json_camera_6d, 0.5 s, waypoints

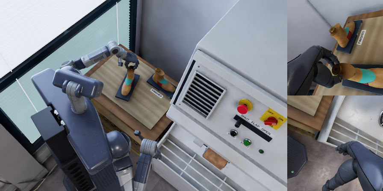R 14 337 1458, -39 66 64, 71 -23 67, 96, tips 15 -12 123, 21 106 124, 4 106 125, -13 107 122, -28 104 102. L -83 -191 1834, -6 49 87, -98 14 -15, 25, tips 16 -26 124, 24 -65 125, 7 -66 125, -9 -40 64, -21 -39 58. Base. Camera 1666, 6 -50 -86
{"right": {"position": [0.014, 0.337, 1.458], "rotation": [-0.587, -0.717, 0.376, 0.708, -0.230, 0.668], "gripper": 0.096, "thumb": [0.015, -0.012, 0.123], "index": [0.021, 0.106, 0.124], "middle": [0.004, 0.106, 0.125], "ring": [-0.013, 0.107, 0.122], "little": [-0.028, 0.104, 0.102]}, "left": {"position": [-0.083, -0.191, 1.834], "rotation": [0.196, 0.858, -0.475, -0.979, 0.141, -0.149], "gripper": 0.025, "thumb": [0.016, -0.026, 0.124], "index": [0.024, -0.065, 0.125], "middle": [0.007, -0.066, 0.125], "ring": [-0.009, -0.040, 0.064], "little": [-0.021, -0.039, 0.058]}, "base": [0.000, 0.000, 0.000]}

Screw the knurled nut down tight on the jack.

{"right": {"position": [0.014, 0.337, 1.458], "rotation": [-0.587, -0.717, 0.376, 0.708, -0.229, 0.668], "gripper": 0.096, "thumb": [0.015, -0.012, 0.123], "index": [0.021, 0.106, 0.124], "middle": [0.004, 0.106, 0.125], "ring": [-0.013, 0.107, 0.122], "little": [-0.028, 0.104, 0.102]}, "left": {"position": [-0.083, -0.192, 1.835], "rotation": [-0.760, 0.542, -0.358, -0.647, -0.681, 0.344], "gripper": 0.009, "thumb": [0.016, -0.043, 0.119], "index": [0.023, -0.056, 0.123], "middle": [0.006, -0.056, 0.122], "ring": [-0.010, -0.040, 0.058], "little": [-0.021, -0.039, 0.054]}, "base": [0.000, 0.000, 0.000]}
